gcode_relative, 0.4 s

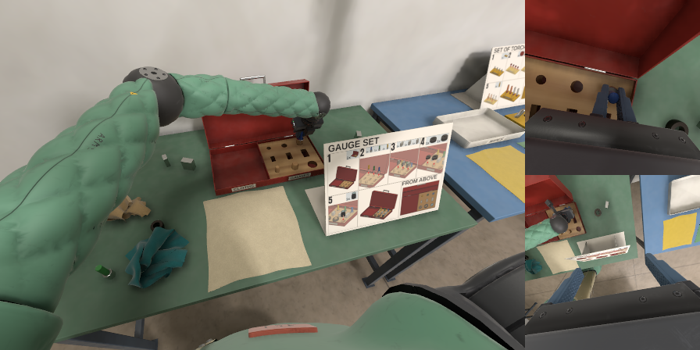R 625 -637 649, 0 0 -100, 0 -100 0, 110. L 819 -367 70, 43 0 -90, 0 -100 0, 15. Base. Head -14 49. Camera 139 -29 664, 63 -16 -76, -25 -97 0

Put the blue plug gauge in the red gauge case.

T2 G91 G1 X-0.4 Y0.7 Z-6.4 A0.0 B0.0 C0.0 S9.5
